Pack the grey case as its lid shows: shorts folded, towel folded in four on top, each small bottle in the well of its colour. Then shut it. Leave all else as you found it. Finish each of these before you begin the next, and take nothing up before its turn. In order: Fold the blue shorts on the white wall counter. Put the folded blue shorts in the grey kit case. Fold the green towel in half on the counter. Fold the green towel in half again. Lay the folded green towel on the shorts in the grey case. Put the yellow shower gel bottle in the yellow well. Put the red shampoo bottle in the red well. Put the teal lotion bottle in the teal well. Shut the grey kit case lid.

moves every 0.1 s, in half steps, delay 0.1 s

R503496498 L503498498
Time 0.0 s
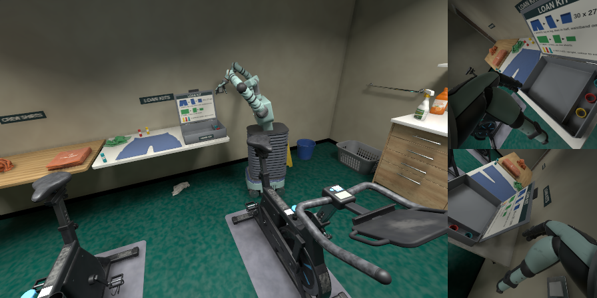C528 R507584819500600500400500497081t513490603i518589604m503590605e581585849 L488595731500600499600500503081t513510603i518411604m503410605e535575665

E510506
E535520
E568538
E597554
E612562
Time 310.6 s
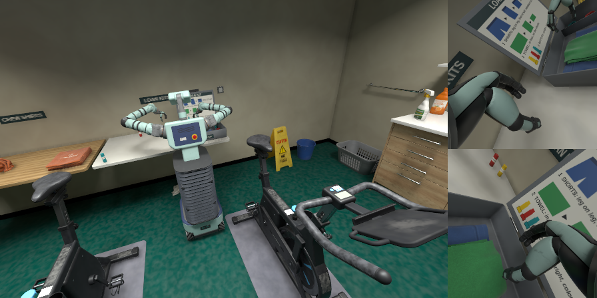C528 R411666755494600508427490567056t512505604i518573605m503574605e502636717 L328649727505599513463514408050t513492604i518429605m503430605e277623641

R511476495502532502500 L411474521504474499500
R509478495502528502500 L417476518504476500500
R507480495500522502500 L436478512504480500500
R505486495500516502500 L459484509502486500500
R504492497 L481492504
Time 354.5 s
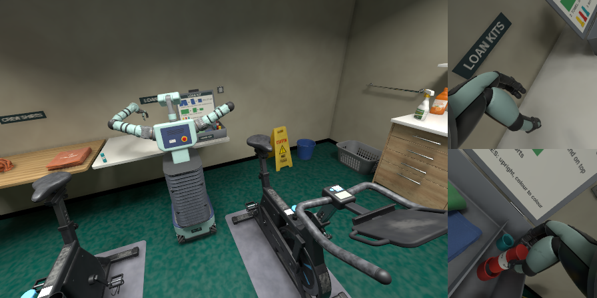C528 R469679762498599512476488596022t513520604i518555605m504555605e506614671 L284643726502598517486517403050t513492604i518429605m503430605e255622629

R500502498
R500508498
R500510498t502520494
R502510498
R500510498
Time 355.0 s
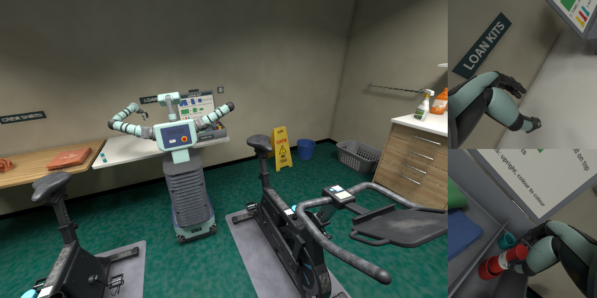C528 R469681762498599512476488596022t513520604i518555605m504555605e506615671 L284643726502598517486517403050t513492604i518429605m503430605e255622629

R501510496
R501510496
R500510498
R500510498
R498510498
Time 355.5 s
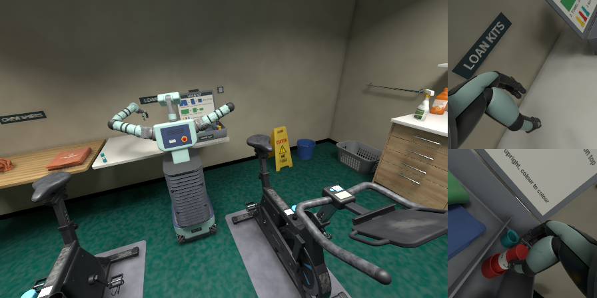C528 R469685762497599511476488596022t513520604i518555605m504555605e506616672 L284643726502598517486517403050t513492604i518429605m503430605e255622629

R498510498
R500510498
R500510498
R500508498
R501506496
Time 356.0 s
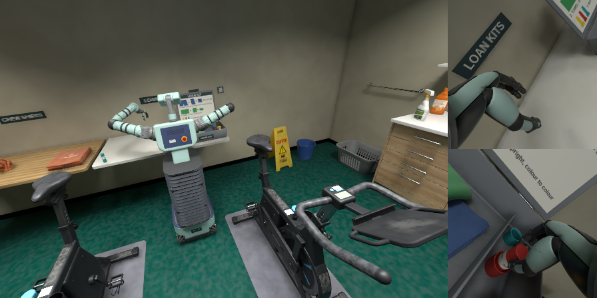C528 R469689762498599512476488596022t513520604i518555605m504555605e506618674 L284643726502598517486517403050t513492604i518429605m503430605e255622629

hold
hold
hold
Rt502515496i499491497m500495498
Rt501505499i500497499m500498499
